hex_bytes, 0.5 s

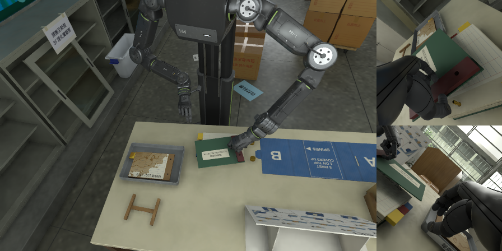R -66 820 735, 3 87 -50, 2 -50 -87, 19, tips 12 22 105, 20 55 105, 6 53 106, -9 34 55, -18 33 50. L 153 865 577, -2 100 1, 99 2 10, 13, tips 14 -22 90, 14 -58 92, 5 -38 53, -9 -36 47, -19 -35 43. Base. Camera 1720, -6 76 64, 100 8 0

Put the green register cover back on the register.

800800800800800800FFF80286D80180178F80280079480280080080080080080096F8D08B18098059C5FFF800800800800800800800800800800800800800800800800800800
